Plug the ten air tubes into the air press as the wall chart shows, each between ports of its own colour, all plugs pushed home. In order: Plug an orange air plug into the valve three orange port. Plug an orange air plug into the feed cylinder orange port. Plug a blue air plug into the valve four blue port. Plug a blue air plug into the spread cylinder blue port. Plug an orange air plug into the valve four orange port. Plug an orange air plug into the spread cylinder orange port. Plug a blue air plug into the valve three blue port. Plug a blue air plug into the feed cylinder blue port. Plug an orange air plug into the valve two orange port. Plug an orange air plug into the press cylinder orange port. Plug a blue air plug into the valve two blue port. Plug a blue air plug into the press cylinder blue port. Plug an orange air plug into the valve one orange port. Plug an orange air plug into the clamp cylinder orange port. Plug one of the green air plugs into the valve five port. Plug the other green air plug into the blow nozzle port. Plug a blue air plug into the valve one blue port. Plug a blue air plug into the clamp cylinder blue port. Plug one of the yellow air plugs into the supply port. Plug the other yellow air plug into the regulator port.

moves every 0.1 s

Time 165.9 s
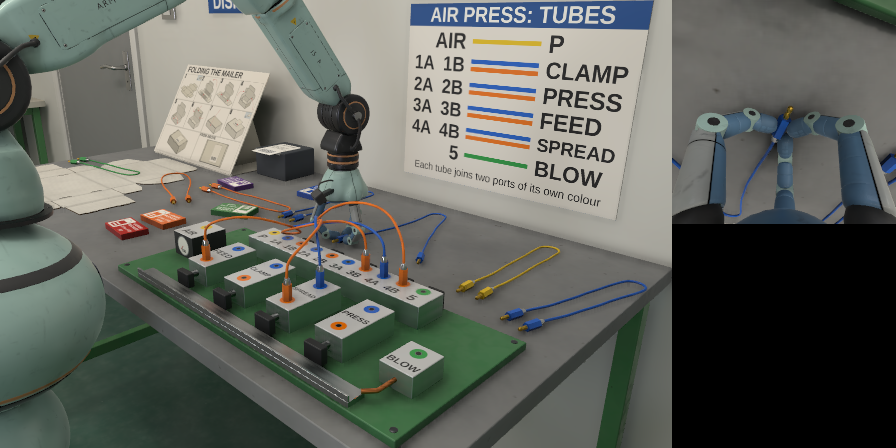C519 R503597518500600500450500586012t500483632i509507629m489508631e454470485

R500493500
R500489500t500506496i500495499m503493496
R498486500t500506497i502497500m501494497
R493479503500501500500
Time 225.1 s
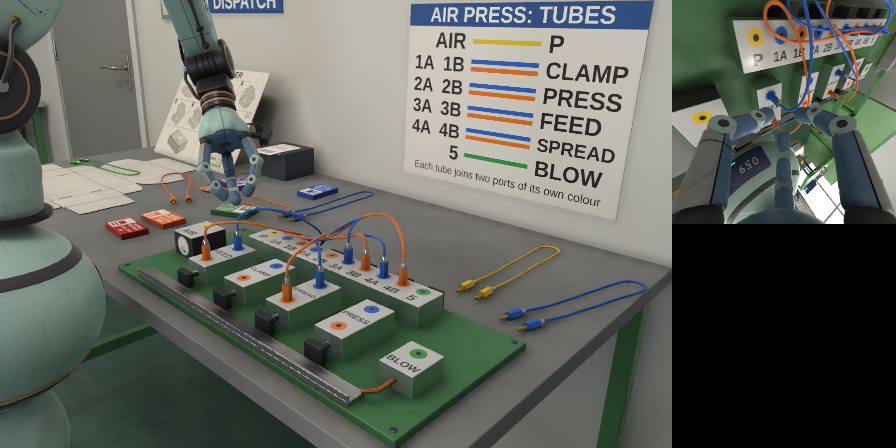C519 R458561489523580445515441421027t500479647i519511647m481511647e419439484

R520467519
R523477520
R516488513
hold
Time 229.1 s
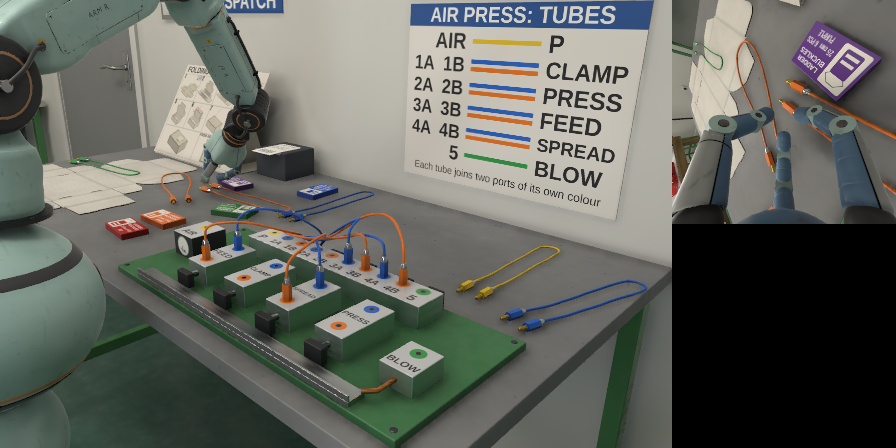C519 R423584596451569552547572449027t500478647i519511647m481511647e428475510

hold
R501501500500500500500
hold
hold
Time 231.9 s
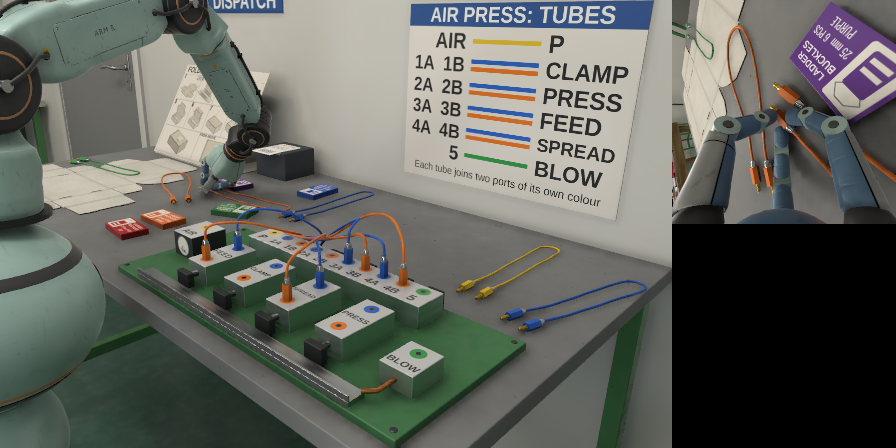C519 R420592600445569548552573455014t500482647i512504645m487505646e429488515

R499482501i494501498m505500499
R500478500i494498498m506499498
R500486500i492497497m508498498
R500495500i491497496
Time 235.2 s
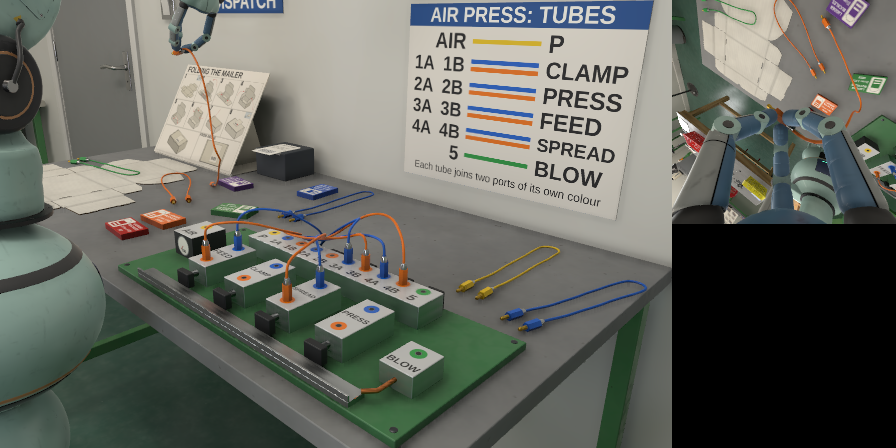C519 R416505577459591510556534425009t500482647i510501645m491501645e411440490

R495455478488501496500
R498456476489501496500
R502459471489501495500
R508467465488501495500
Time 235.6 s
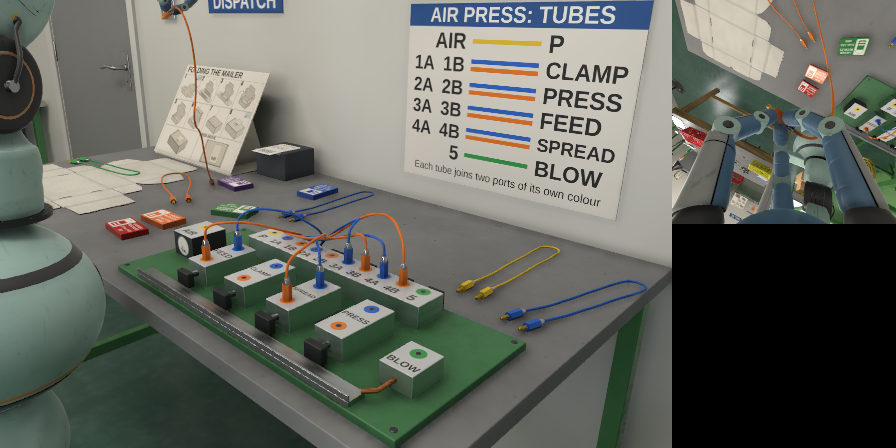C519 R415486565466594496556517419009t500482647i510501645m491501645e408437486

R514476461488502495500
R521490459488502495500
R526504460488501494500
R529515462489501494500
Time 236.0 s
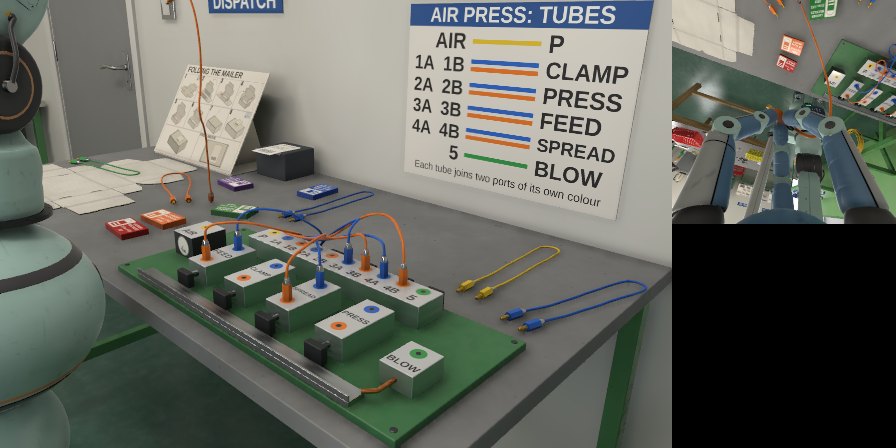C519 R424481547473594481554499416009t500482647i510501645m491501645e408432479

R530523466489501494500
R529528469489501493500
R529530470489501493500
R529530470490501493500
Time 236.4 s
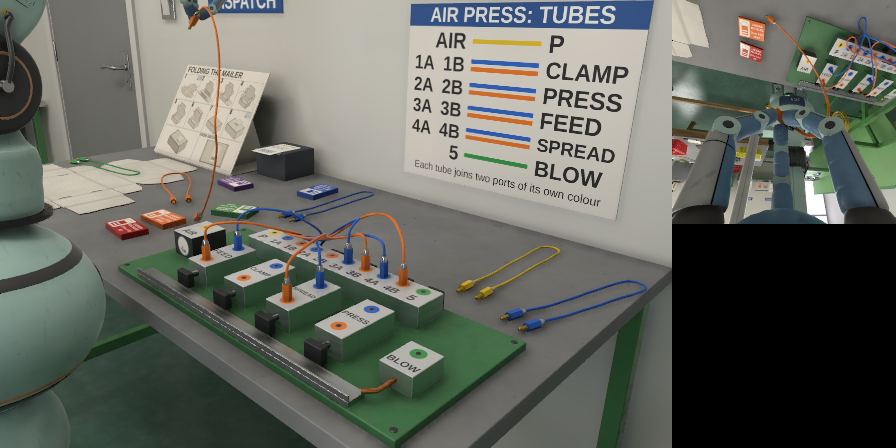C519 R437492533481593467551480416009t500482647i510501645m490501645e410431476

R530531470490501492500
R530531470490501492500
R529531471490501492500
R529531471491501492500
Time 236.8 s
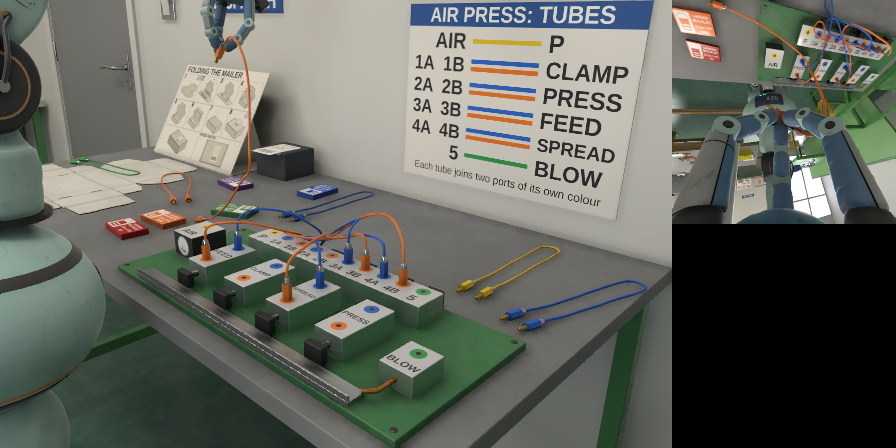C519 R450505519491588454545462419009t500482647i510501645m490501645e413432475

R529531471491501492500
R529531471491500492500
R529531471492500492500
R529531470492500492500
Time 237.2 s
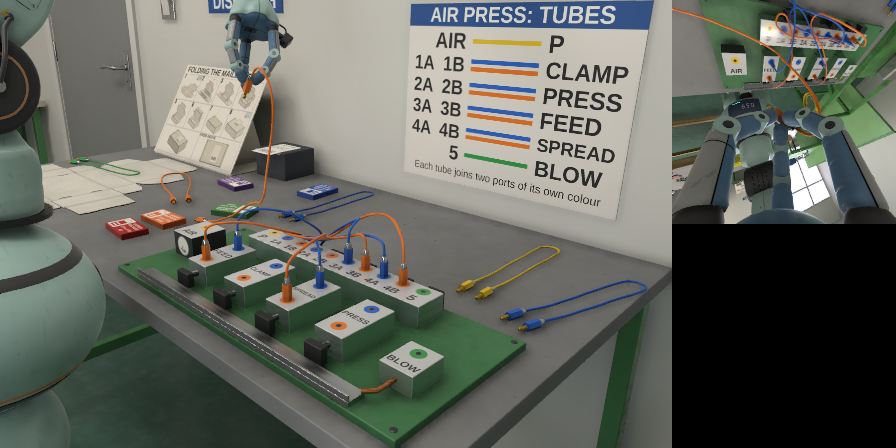C519 R464518506500582443539447424009t500482647i510501645m490501645e418434476

R529531470492500492500
R529530471493501492500
R529531471493500493500
R529532471493500493500
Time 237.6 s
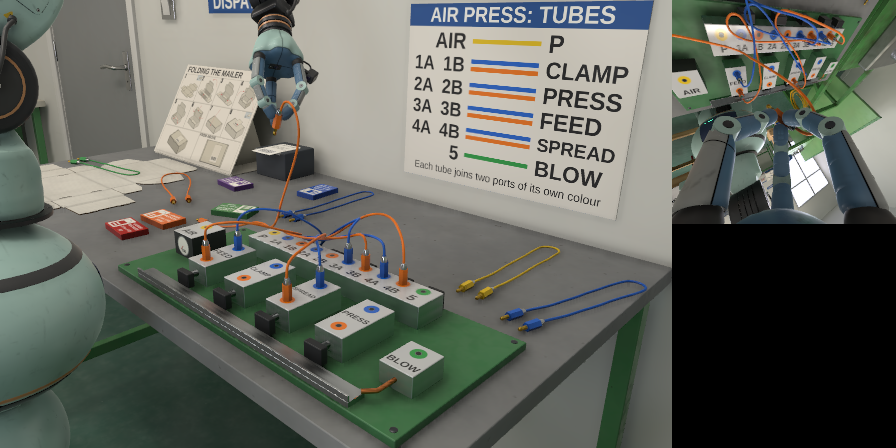C519 R477532492508574433531435431009t500482647i510501645m490501645e425438479

R528532471494500492500
R527534471494500492500
R526536472494499493500
R525538475495499494500
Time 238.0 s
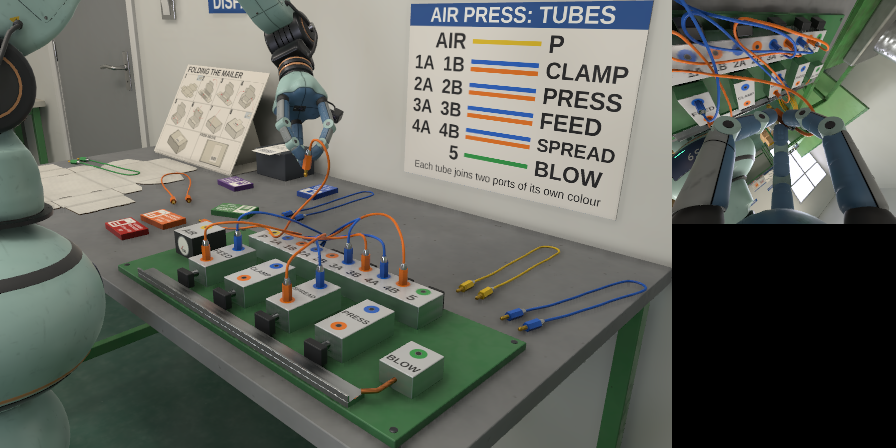C519 R489546479515566427523425437009t500482647i510501645m490501645e434446482

R523539477495499494500
R517537483496499495500
R510534489498500496500
R505530494
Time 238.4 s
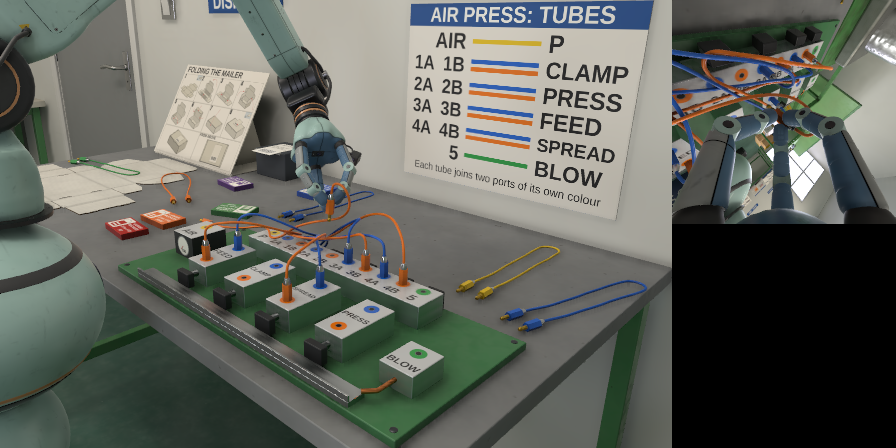C519 R497562471520560423517420442009t500482647i510501645m490501645e443456485

R501524498
R500514499
R500505500
hold
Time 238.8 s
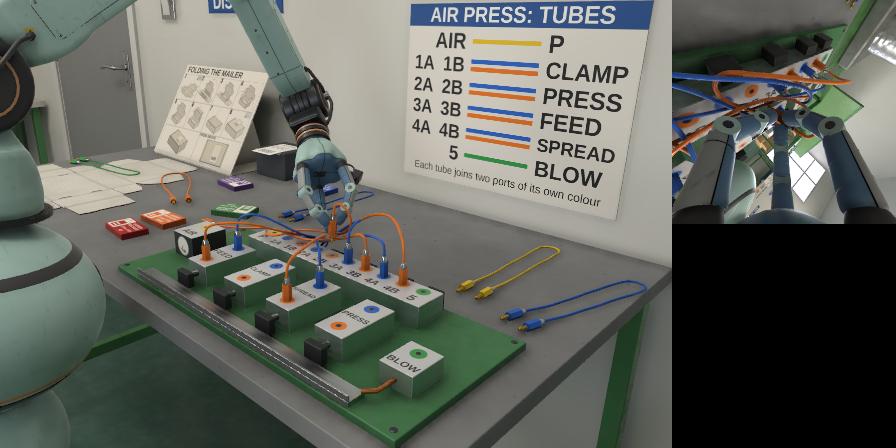C519 R498568471520560423517420442009t500482647i510501645m490501645e446461487

hold
R500501500
R500503499
R500506499
R500507500
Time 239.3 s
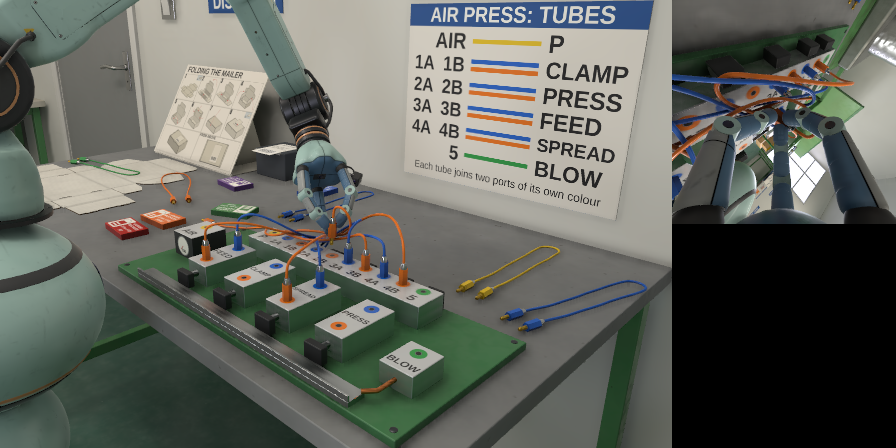C519 R498570471520560423517420442009t500482647i510501645m490501645e446461487

R500507500
R500508500
R500507500
R500506500
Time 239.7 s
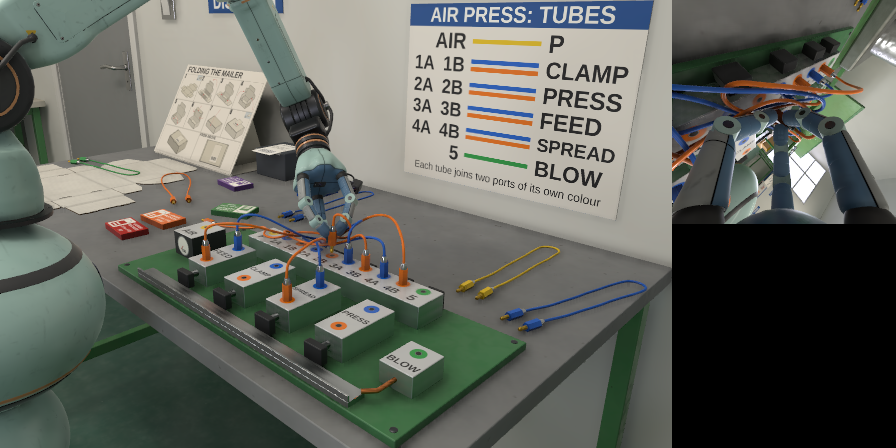C519 R498573471520560423517420442009t500483647i510501645m490501645e447464488

R499503501
R499501502
R500500503
R500501505
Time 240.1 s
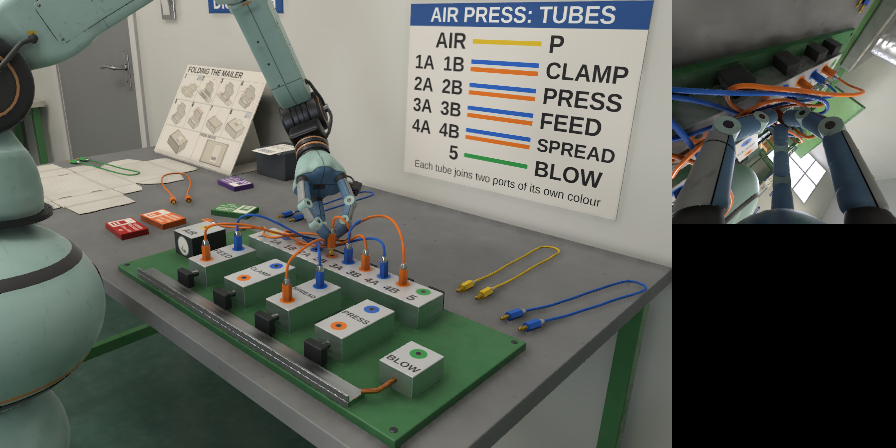C519 R498574471520560423517420442009t500483647i510501645m490501645e447464489

R500501506
R500500505
R500501502
R500503500
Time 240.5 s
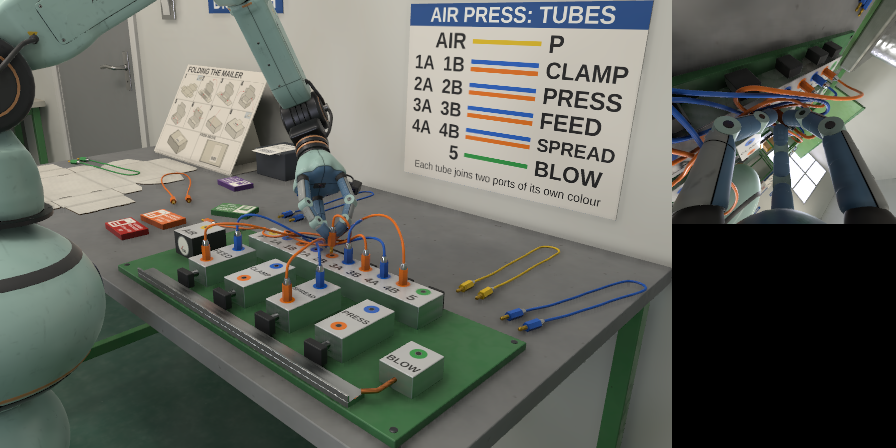C519 R498574473520560423517420442009t500483647i510501645m490501645e447465490

R500504500
R500504500
R500503500504500501500
R500502500509500502500
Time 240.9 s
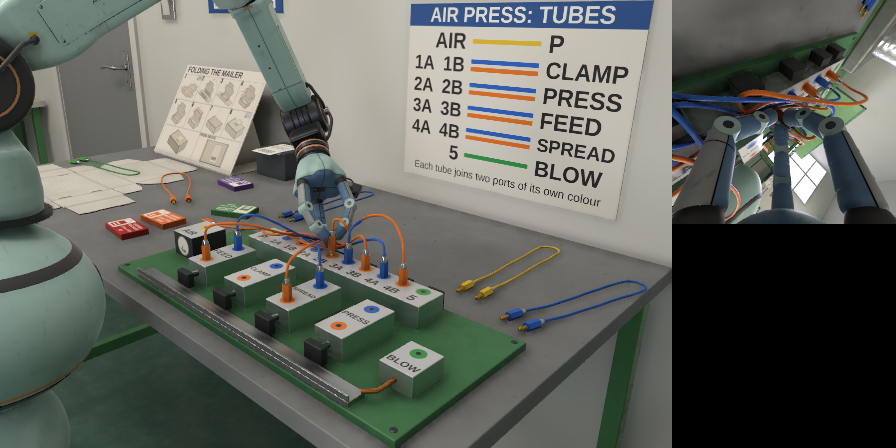C519 R498576473520562424517422440009t500483647i510502645m490502645e448465489

R500501500511500503500
R500501500511500503500
R500501500507500502500
hold
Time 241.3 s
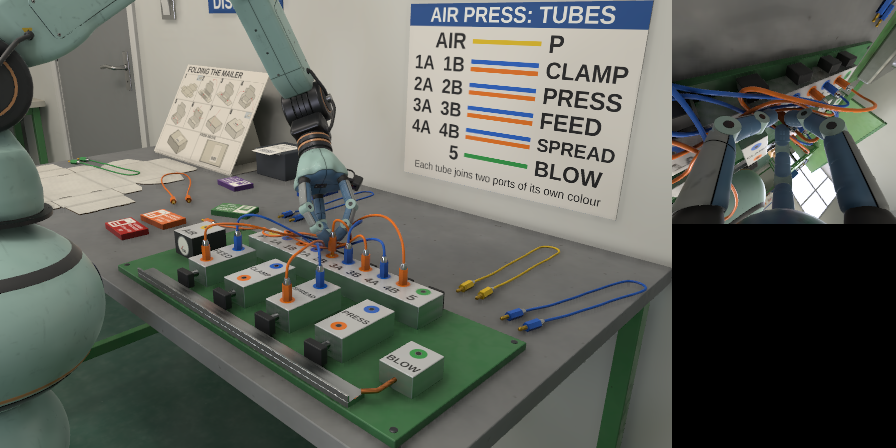C519 R498576473518573434520431430009t500483647i510503645m490503645e447460485

hold
hold
hold
hold
R500501500496500499500
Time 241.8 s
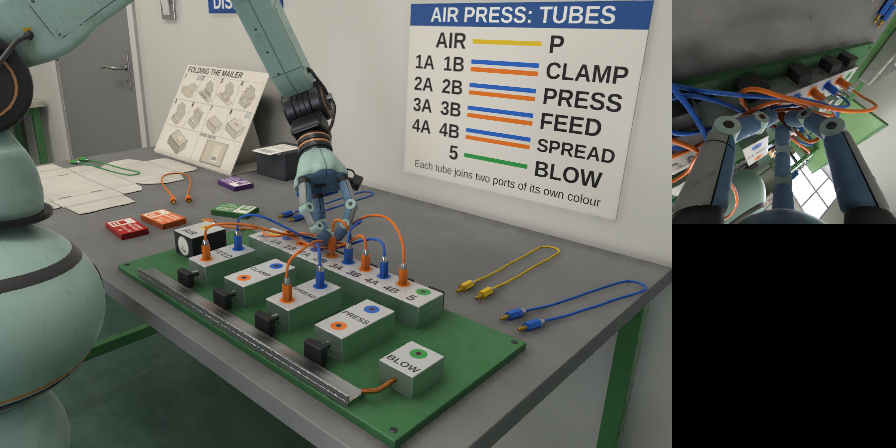C519 R498576474517573434520432430009t500483647i510503645m490503645e447460485

R500500500491500497500
R500500501489500497500
R500498501489500497500
R500493500493500498500
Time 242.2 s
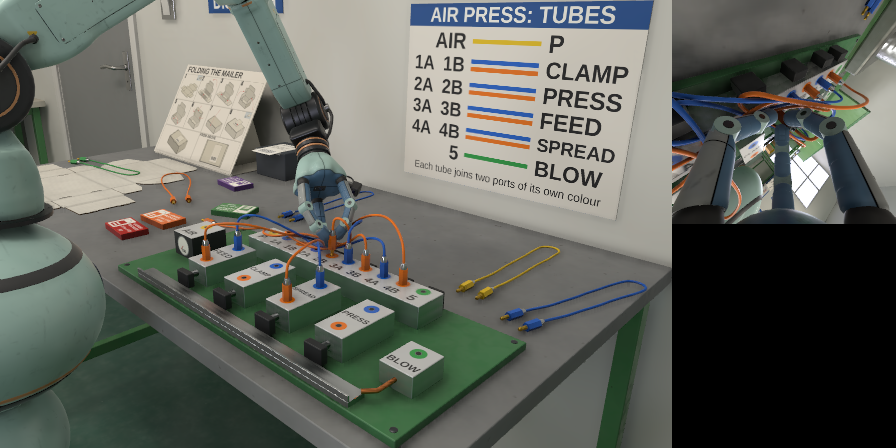C519 R498575474520562424517421441009t500483647i510503645m491503645e447465489

R500489500
R499492499
hold
hold
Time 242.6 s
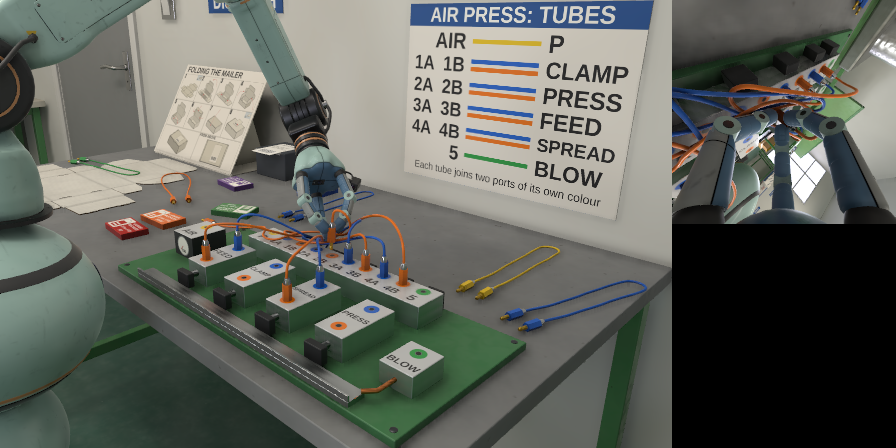C519 R497572473520560423517420442009t500483647i510502645m490502645e446464489

R501500501
R500500500
R499500497
R499501494
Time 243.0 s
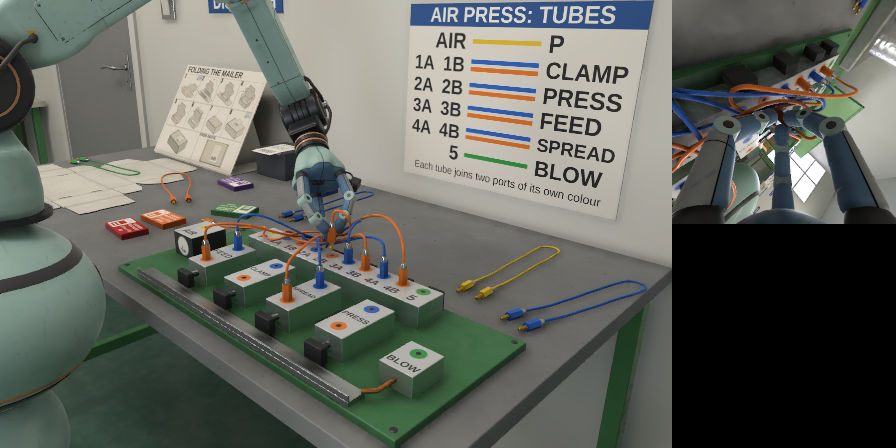C519 R497572473520560423517420442009t500483647i510502645m491502645e447464489

R500503495
R500505498
R500505500
R500504501
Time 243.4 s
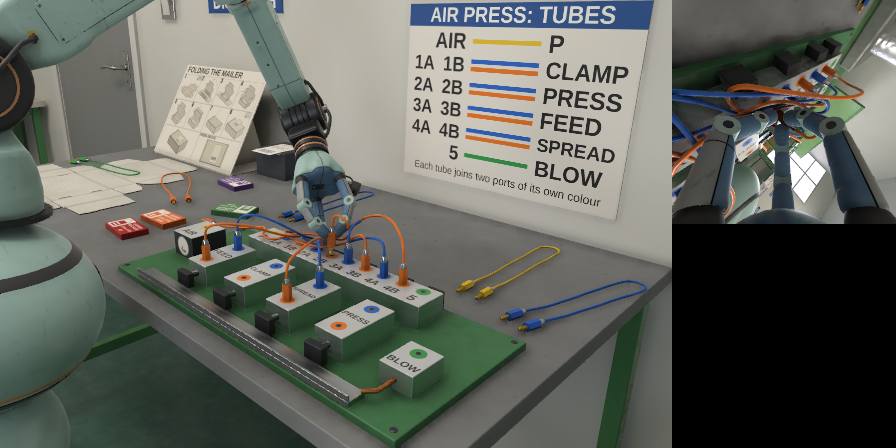C519 R497574472520560423516420442009t500483647i510502645m491502645e447465489

R500505500
R500505500501500501500
R500503500505500502500
R500502500509500502500
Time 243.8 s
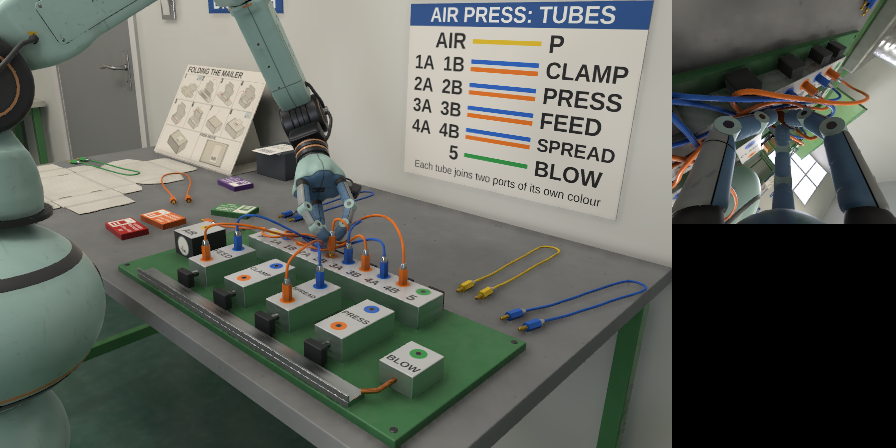C519 R497575472520563425518422440009t500483647i510503645m491503645e448464488

R500502499511500503500
R500503499511500503500
R500503500507500502500
hold
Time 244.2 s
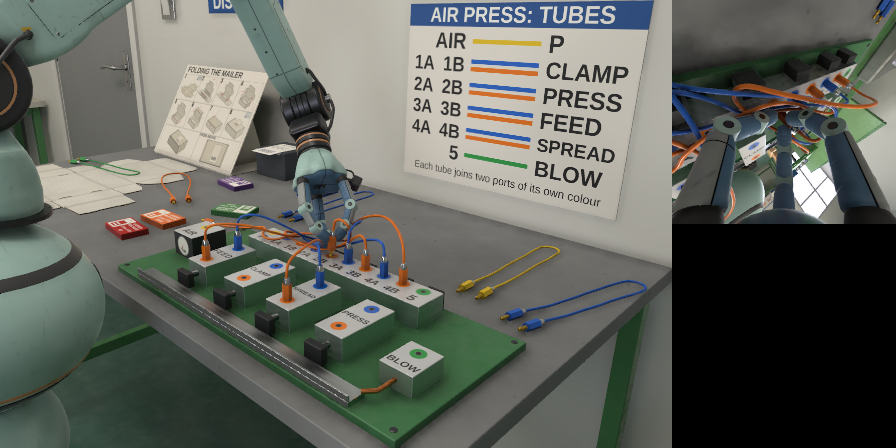C519 R497576472518572433520431430010t500483647i511505645m491506645e447459484

hold
R500502500496500499500
R499501500491500498500
R500501500490500497500
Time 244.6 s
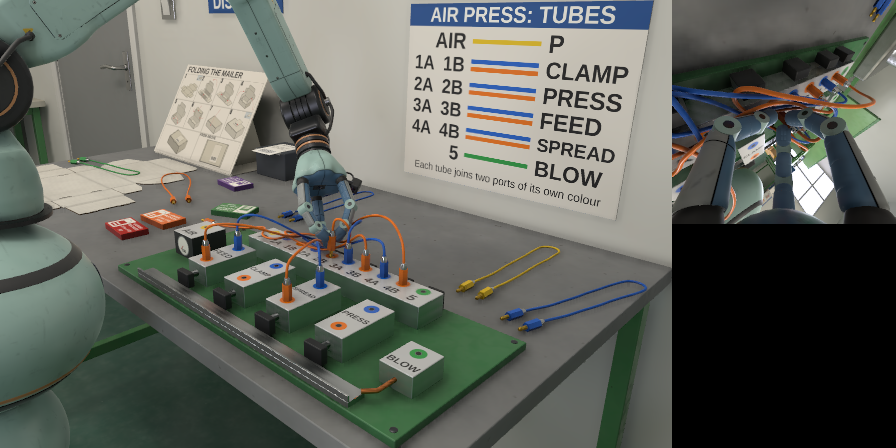C519 R497576472519568429519426435010t500483647i511504645m491504645e447462486

R500499500490500497500
R500494500493500498500
R500489500
R500492500
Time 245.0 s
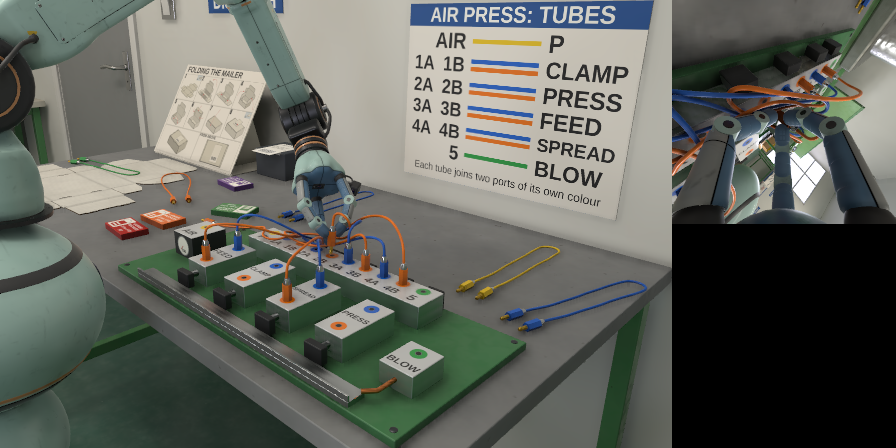C519 R497573472521560423517420442009t500483647i511502645m491503645e447464489

R500497500
hold
hold
R499502499502500497500
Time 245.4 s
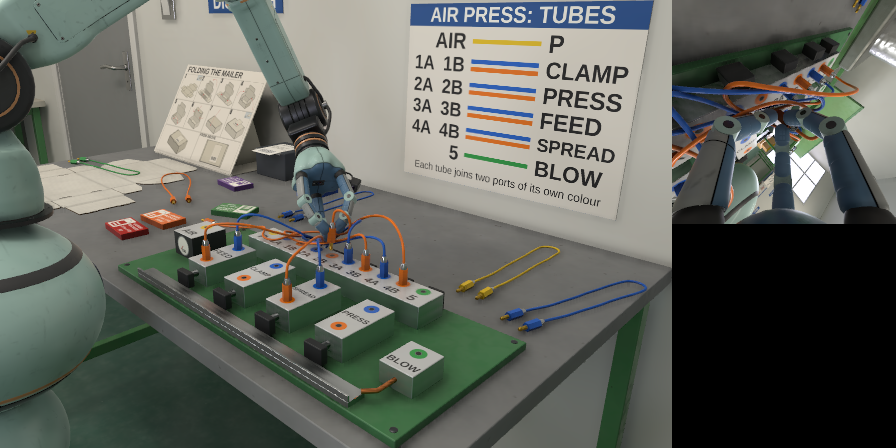C519 R497572472520560423517420442009t500483647i511502645m491503645e447463489

R498504499504500495500
R499504500504500496500
R500505501
R500505500
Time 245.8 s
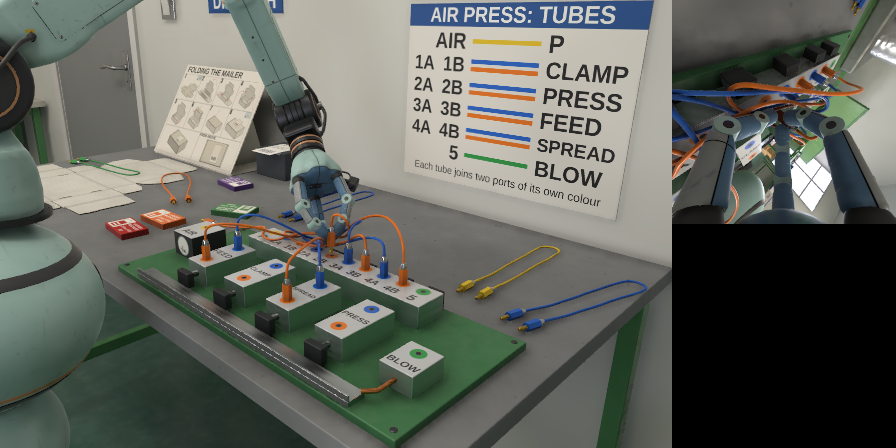C519 R497574472524562425513422439009t500483647i511502645m491503645e446462488

R500505500
R500505500
R500505500501500500500
R500504500507500503500
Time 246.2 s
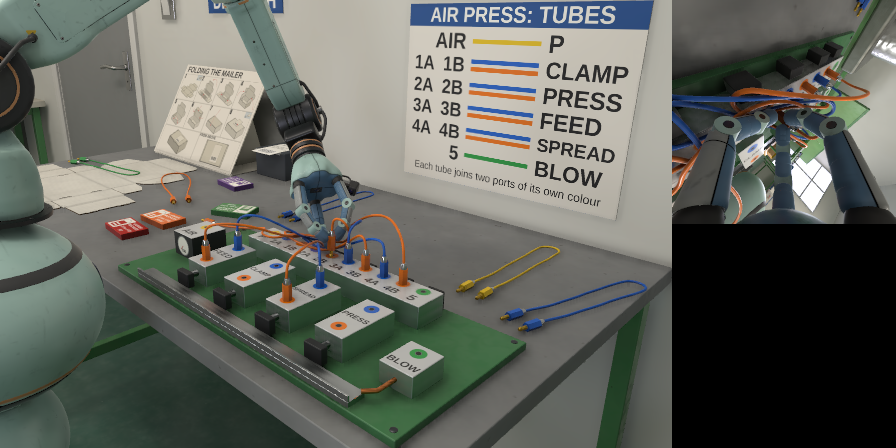C519 R497576472524562426512422439009t500483647i511503645m491504645e447464489

R500504499513500505500
R500504499511500503500
hold
hold
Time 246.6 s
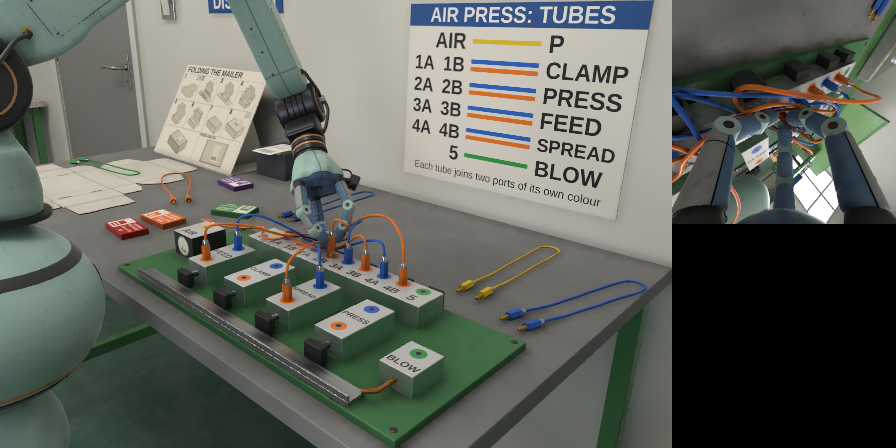C519 R497576472521572434515431429010t500483647i511505645m492506645e446459485

R500502500493500498500
R500499500487500496500
R500494501490500497500
R500489500
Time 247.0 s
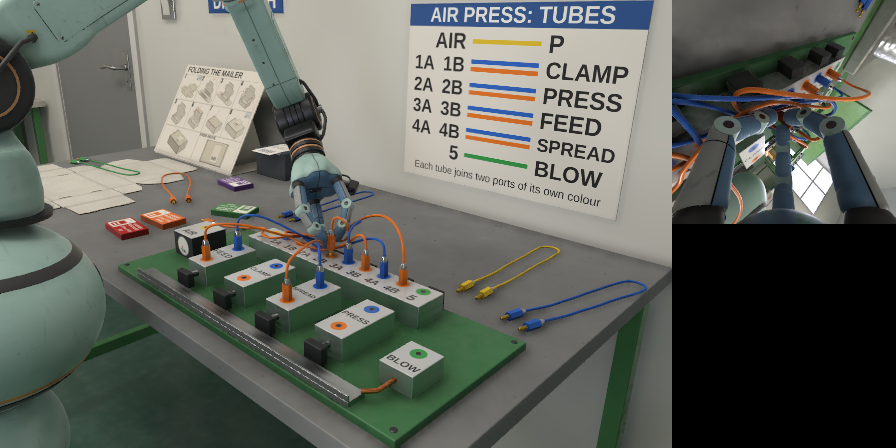C519 R497575472524563426512422438009t500483647i511502645m491503645e446463488

R500492499
R500497499
hold
hold
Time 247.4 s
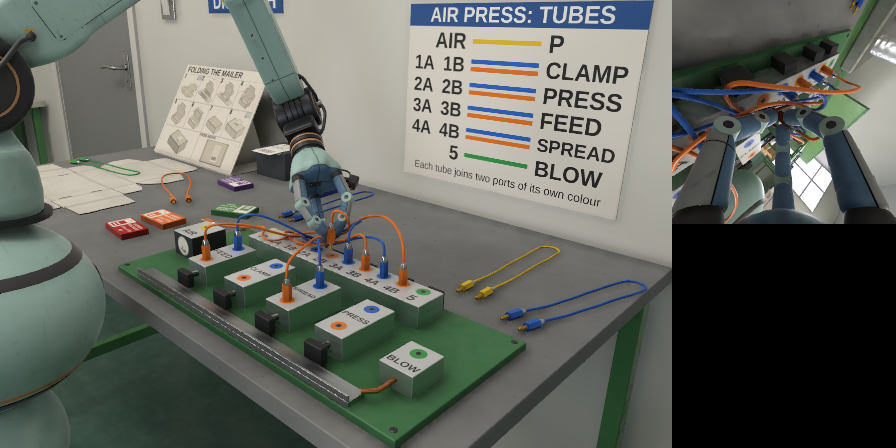C519 R497573472524562425512422439009t500483647i511501645m491503645e446461488

R501500504
R501501506
R500503505
R500505502
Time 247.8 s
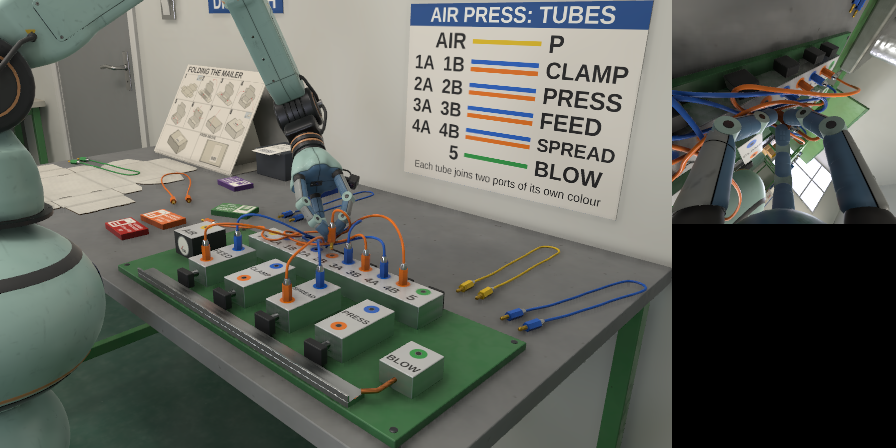C519 R497573474524562425512422439009t500483647i511501645m491503645e446462489

R500505500
R500505499
R500505500
R501504500501500501500
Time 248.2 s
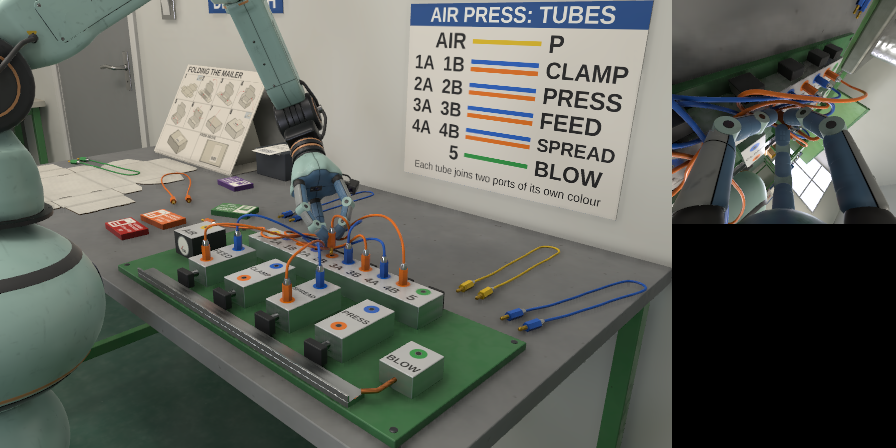C519 R497576473524562425512422439009t500483647i511501645m491503645e446464490

R501503500507500503500
R500503499513500504500
R499502499510500503500
R500501500504500501500
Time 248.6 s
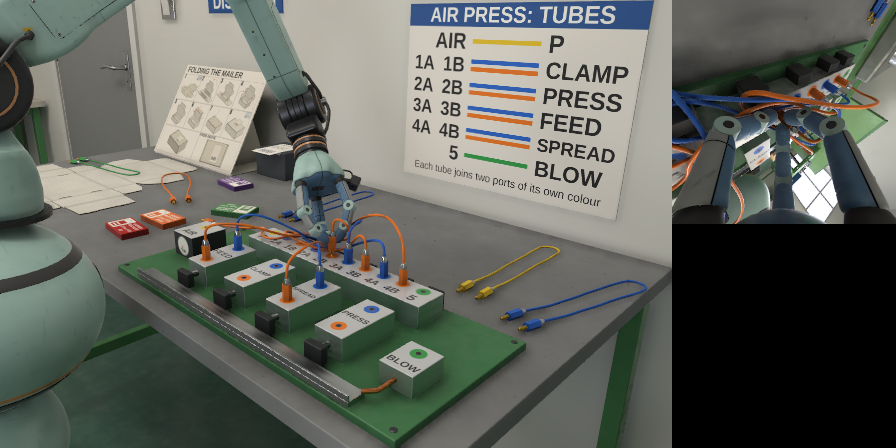C519 R497577473521572434516431429009t500483647i511502645m491504645e446460486

hold
hold
hold
hold
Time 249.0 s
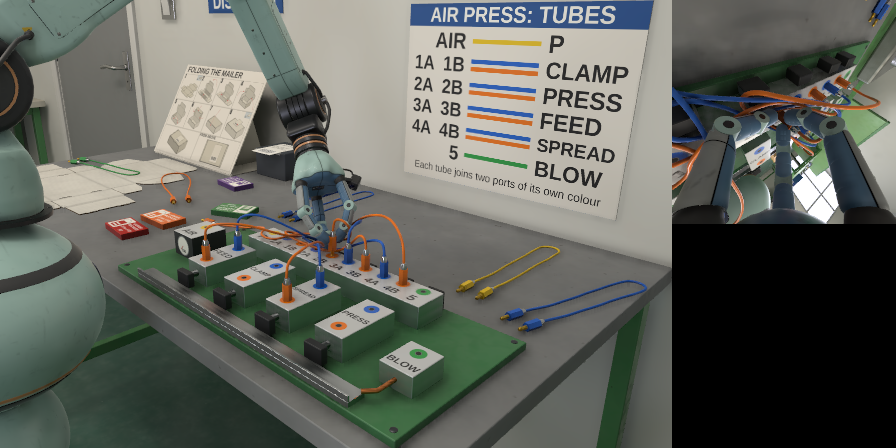C519 R497577473521573434516431429009t500483647i511502645m491504645e446459485

hold
R499504501
R499506501
R499506501
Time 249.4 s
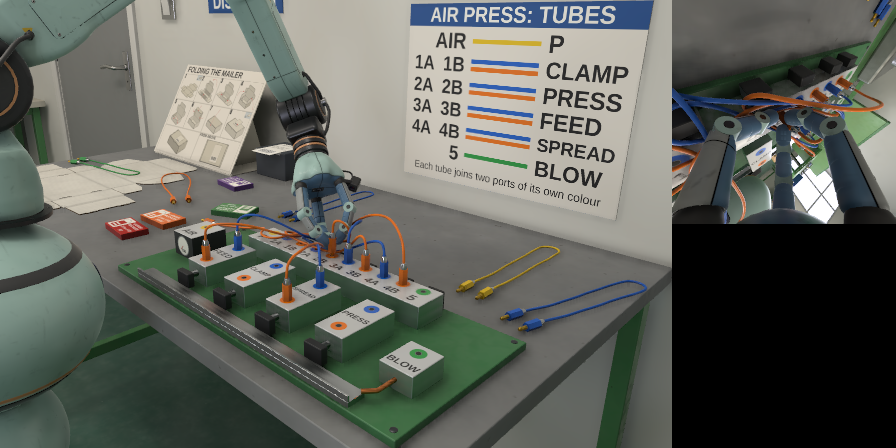C519 R497578474521572434516431429009t500484646i511503645m491504645e446460486

hold
hold
R500501500t500495501i504507501m494505501
R500499500t500494501i508509502m489507502
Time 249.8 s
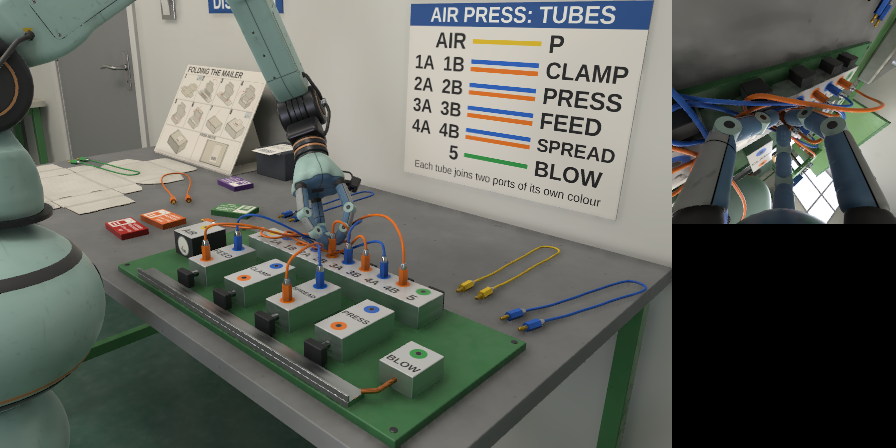C519 R497578474521573434516431429011t500484646i512505645m490506645e446460486

R499498500t500493501i509510502m488508502
R499498500t500494501
R500496499503500501500t500495501i501501500
R502494498506500502500i499498500m498501500
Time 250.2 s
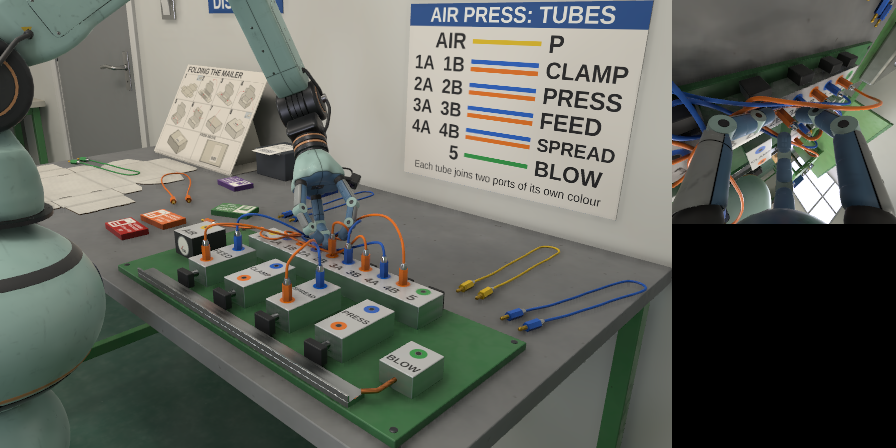C519 R497576474520575437516434427029t500479647i519512647m480512647e446459485

R502492498507500502500t500502499i495496498m504497498
R502493498506500502500t500509497i490493495m511493495
R501496498504500501500t500502500i499499500m502498500
Rt500503499i495497498m504497498
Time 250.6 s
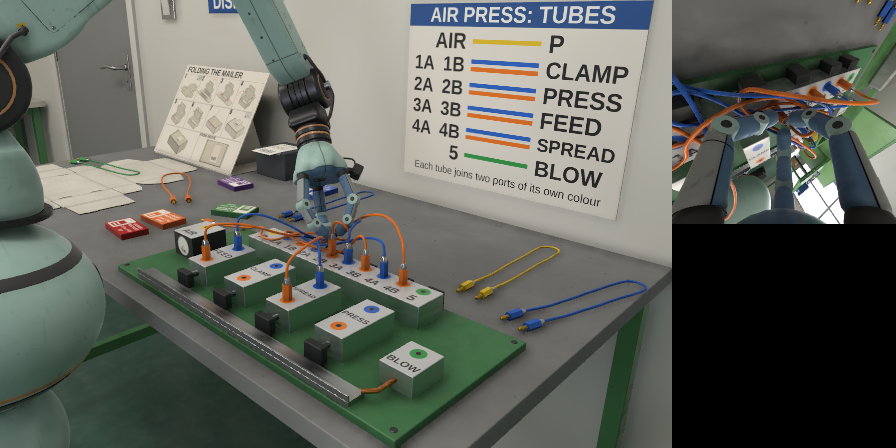C519 R498574473519580443518440422017t500483645i513508645m486508645e445454480

Rt500496502i505503503m496502503
Rt500498501
Rt500502501i492495499m507496500
Ri485492492m515492492
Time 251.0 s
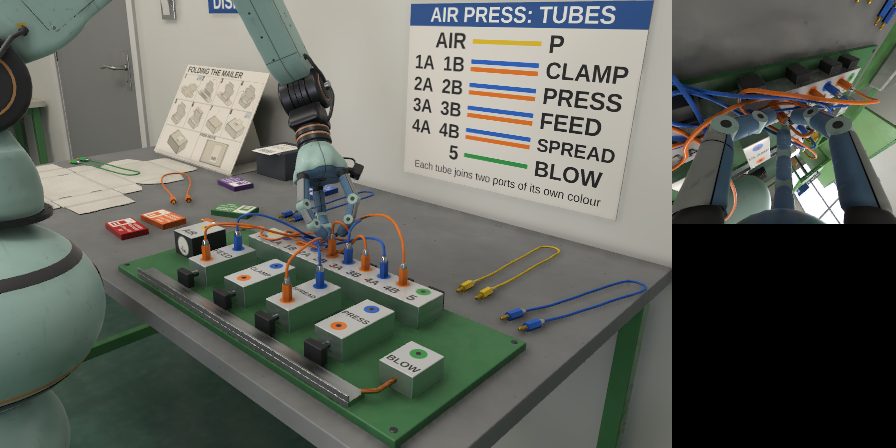C519 R498574473519580443518440422016t500482647i512507646m487507646e445454480

hold
Ri486492490m514492490
Ri485494490m515494490
Rm515496490
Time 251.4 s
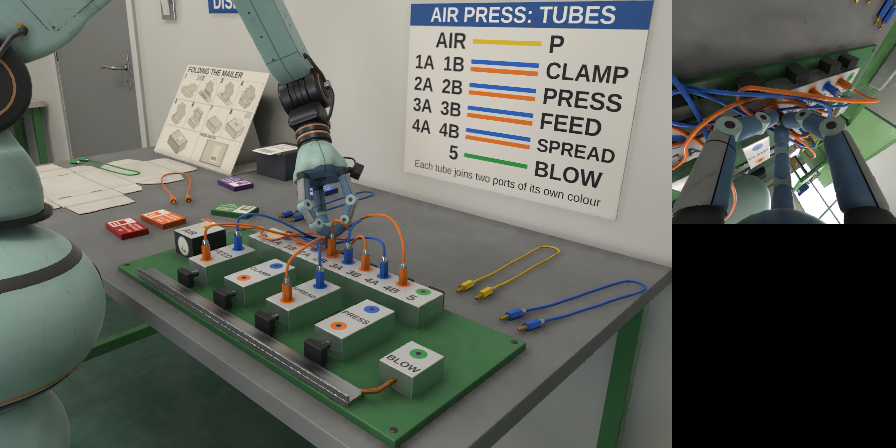C519 R498574473519580443518440422006t500484646i508501642m491502643e445454480

Ri485496491
hold
hold
Rm515497491
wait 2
R501503498
R501505496500500501500
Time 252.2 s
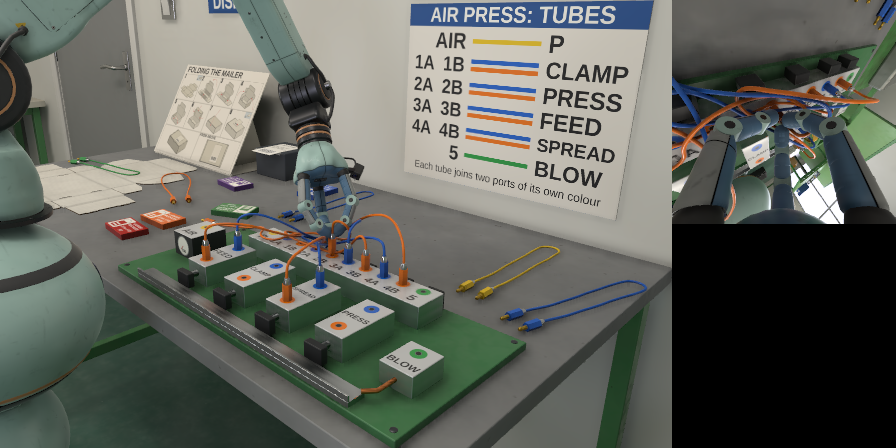C519 R498574472519580442518440422006t500484646i508502643m491502642e445454480

R501508497
R500510500
R500511501
R500512500
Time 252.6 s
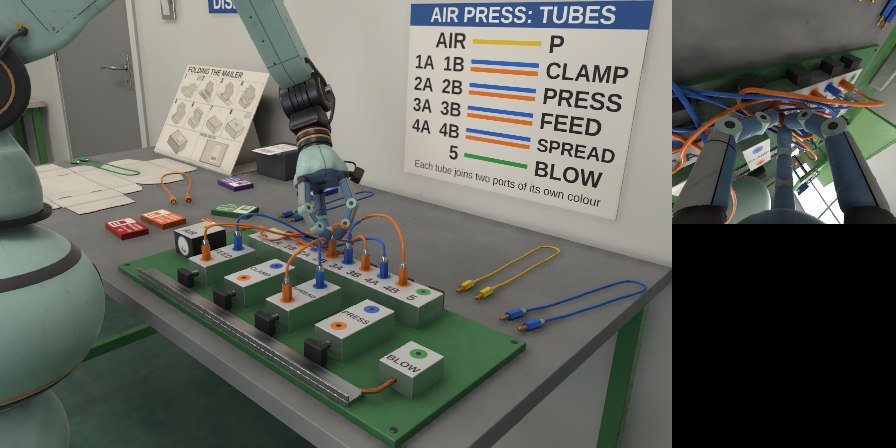C519 R498576472518579442518439422008t500484646i508505643m491506642e446455481

R499512498
R499511496
R502509498
R504509499
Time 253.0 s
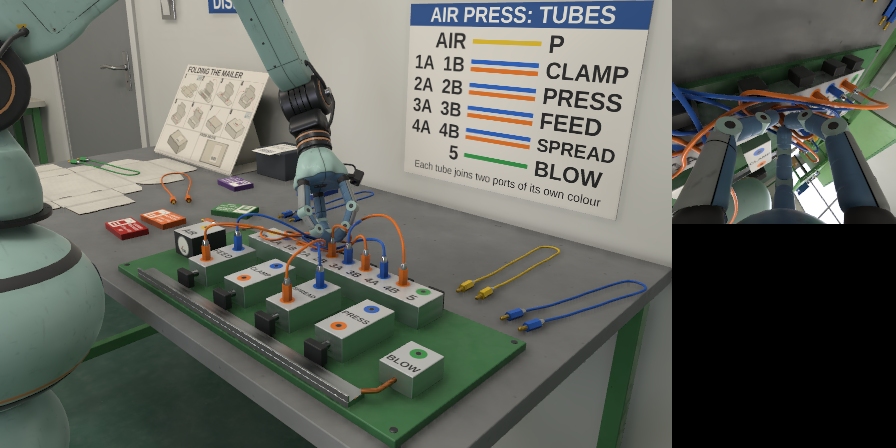C519 R498577472518579442518439423008t500485646i508504642m491506642e446456481

R502509500
R500509500
hold
R500509499
hold
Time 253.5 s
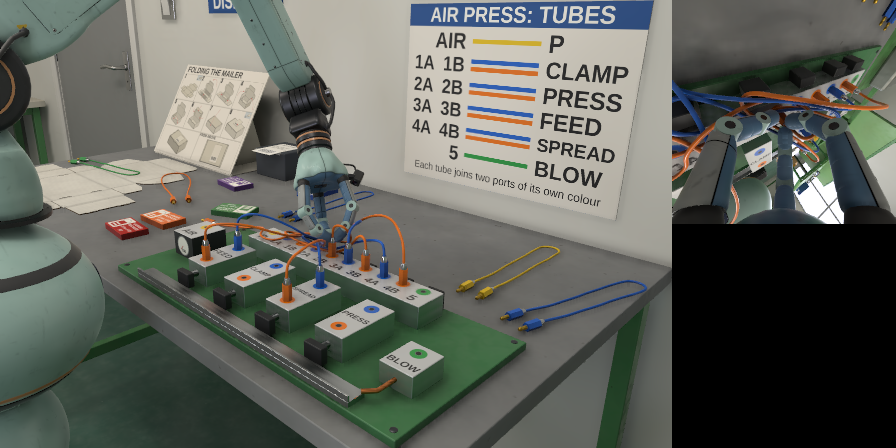C519 R498577473518579442518439423009t500485646i509506643m491507642e446456481

hold
R501503499t500495501i505503503m492502505
R501499499t500494501i511506505m489504506
R500498499t500494500i513507505m488505506
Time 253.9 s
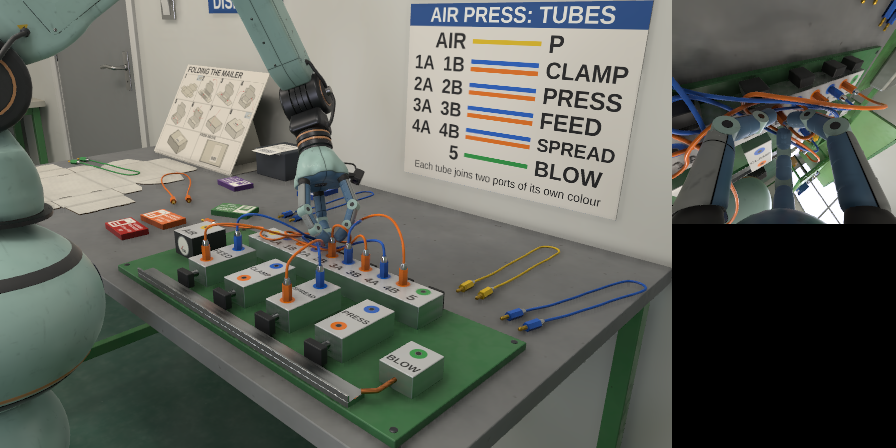C519 R498576473518580442518440422019t500481647i514508646m485508646e446455481

R500498499t500498500i511506504m491505504
R500495500i502501500m499501500
R499493501i498499499
Rm503499499
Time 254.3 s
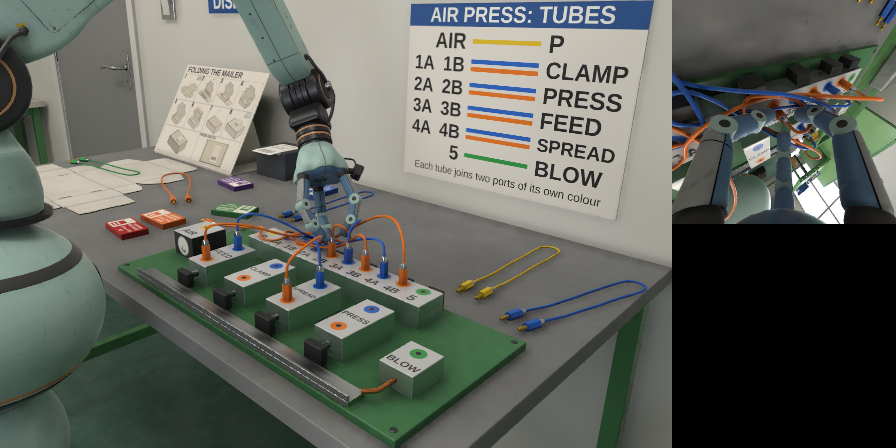C519 R498574473518580443518440422026t500480647i519511647m481511647e445454480

R500499500m502499499
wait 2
Rt500499500i501500500m499501500
R500499500
R500499501
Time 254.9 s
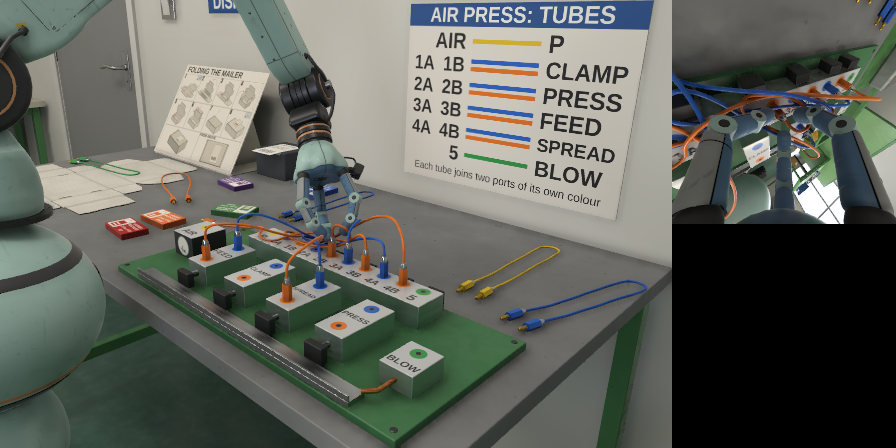C519 R498574473518580443518440422026t500479647i518510647m482510647e445454480

R499499501
R499498502
R499496503
R499491505
